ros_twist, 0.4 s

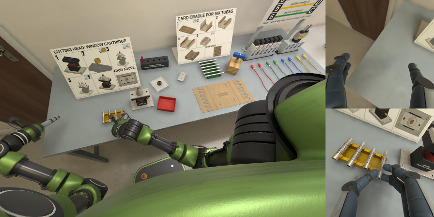R 451 106 41, 75 -2 -66, 24 -92 30, 7, tips 0 -12 146, 12 16 146, -12 8 144. L 493 471 122, 60 21 -77, 35 -94 2, 126, tips 0 75 145, 12 -74 147, -12 -74 147. Base. Camera 92 -19 755, 43 -15 -89, -32 -95 0

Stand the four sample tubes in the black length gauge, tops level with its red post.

right_twist: {linear: {x: 0.081, y: -0.005, z: 0.153}, angular: {x: -0.28, y: -0.19, z: 0.34}}
right_gripper: {position: 0.000}
right_thumb: {thumb_x: 0.000, thumb_y: 0.000, thumb_z: 0.000}
right_index: {index_x: 0.000, index_y: 0.000, index_z: 0.000}
right_middle: {middle_x: 0.000, middle_y: 0.000, middle_z: 0.000}
left_twist: {linear: {x: 0.000, y: 0.000, z: 0.000}, angular: {x: 0.00, y: 0.00, z: 0.00}}
left_gripper: {position: 0.126}
left_thumb: {thumb_x: 0.000, thumb_y: 0.000, thumb_z: 0.000}
left_index: {index_x: 0.000, index_y: 0.000, index_z: 0.000}
left_middle: {middle_x: 0.000, middle_y: 0.000, middle_z: 0.000}
cmd_vel: {linear: {x: 0.000, y: 0.000}, angular: {z: 0.000}}
